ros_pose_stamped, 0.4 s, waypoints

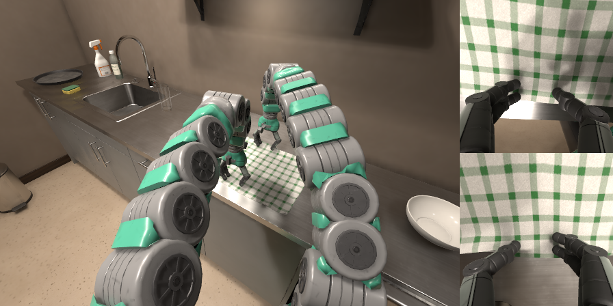R 707 -434 24, 0 0 -100, 80 60 0, 50, tips 0 -34 145, 12 33 147, -12 33 146. L 550 -221 24, 0 1 -100, -81 -59 0, 50, tips 0 34 146, 12 -33 147, -12 -33 147. Camera 31 -28 593, 74 -25 -63, -32 -95 0
right_pose: {position: {x: 0.7065, y: -0.4341, z: 0.0243}, orientation: {x: 0.449, y: 0.893, z: 0.003, w: 0.000}}
right_gripper: {position: 0.0500}
right_thumb: {thumb_x: 0.0000, thumb_y: -0.0341, thumb_z: 0.1453}
right_index: {index_x: 0.0115, index_y: 0.0330, index_z: 0.1466}
right_middle: {middle_x: -0.0115, middle_y: 0.0331, middle_z: 0.1464}
left_pose: {position: {x: 0.5498, y: -0.2210, z: 0.0236}, orientation: {x: -0.892, y: 0.452, z: 0.003, w: 0.003}}
left_gripper: {position: 0.0499}
left_thumb: {thumb_x: 0.0000, thumb_y: 0.0340, thumb_z: 0.1456}
left_index: {index_x: 0.0115, index_y: -0.0330, index_z: 0.1468}
left_middle: {middle_x: -0.0115, middle_y: -0.0328, middle_z: 0.1465}

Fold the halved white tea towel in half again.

right_pose: {position: {x: 0.7066, y: -0.4344, z: 0.0149}, orientation: {x: 0.450, y: 0.893, z: 0.004, w: 0.001}}
right_gripper: {position: 0.0480}
right_thumb: {thumb_x: 0.0000, thumb_y: -0.0317, thumb_z: 0.1452}
right_index: {index_x: 0.0115, index_y: 0.0302, index_z: 0.1465}
right_middle: {middle_x: -0.0115, middle_y: 0.0308, middle_z: 0.1463}
left_pose: {position: {x: 0.5506, y: -0.2211, z: 0.0150}, orientation: {x: -0.892, y: 0.452, z: -0.001, w: 0.004}}
left_gripper: {position: 0.0481}
left_thumb: {thumb_x: 0.0000, thumb_y: 0.0315, thumb_z: 0.1455}
left_index: {index_x: 0.0115, index_y: -0.0302, index_z: 0.1467}
left_middle: {middle_x: -0.0115, middle_y: -0.0311, middle_z: 0.1467}
